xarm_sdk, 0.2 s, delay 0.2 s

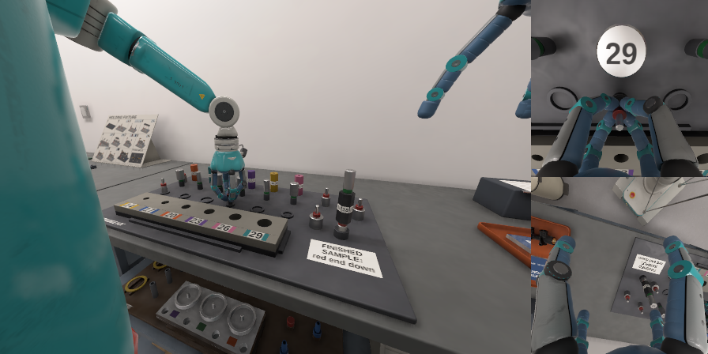R 417 45 1094, 0 0 -100, 0 100 0, 126, tips 0 -73 123, 72 0 123, 0 72 123, -72 0 123. L 346 472 886, -1 -1 -100, 97 -26 -1, 8, tips 0 10 122, 10 0 121, 0 -11 121, -11 0 122. Base. Head 50 18. Camera 137 72 1080, 61 73 -30, 77 -64 0
right.set_servo_cartesian([416.8, 45.1, 1094.1, 180.0, -0.1, 180.0])
right.set_gripper_position(850)
right.move_thumb(0.0, -72.6, 123.2)
right.move_index(72.4, 0.0, 123.3)
right.move_middle(0.0, 72.4, 123.3)
right.move_ring(-72.4, 0.0, 123.3)
left.set_servo_cartesian([346.4, 471.7, 885.6, -179.4, 0.5, 74.9])
left.set_gripper_position(53)
left.move_thumb(0.0, 10.4, 121.8)
left.move_index(10.5, 0.0, 121.3)
left.move_middle(0.0, -10.8, 121.4)
left.move_ring(-10.8, 0.0, 121.5)
base.move(0.0, 0.0, 0.0)
head.move(50.0, 17.5)

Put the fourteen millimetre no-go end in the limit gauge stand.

left.set_servo_cartesian([330.2, 484.4, 910.7, -179.4, 0.5, 74.9])
left.set_gripper_position(0)
left.move_thumb(0.0, -6.7, 110.9)
left.move_index(-13.7, 0.0, 105.2)
left.move_middle(0.0, 13.3, 104.4)
left.move_ring(13.3, 0.0, 104.5)
